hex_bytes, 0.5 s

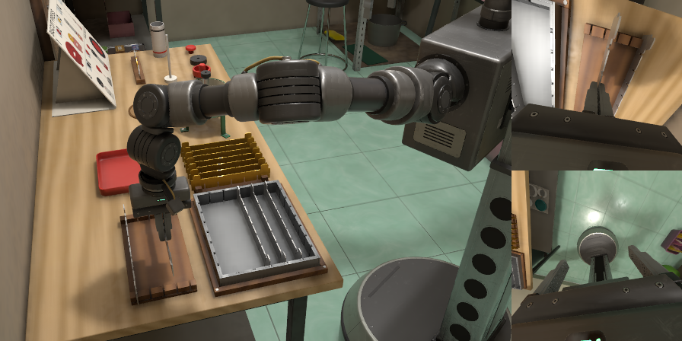R 338 493 1451, 0 100 0, 68 0 73, 110. L -181 742 821, 0 100 1, -96 0 -28, 1. Camera 826, 0 58 81, 100 0 0

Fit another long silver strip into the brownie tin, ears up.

8008018008008008010007FF2B980F7F17B7803FEE
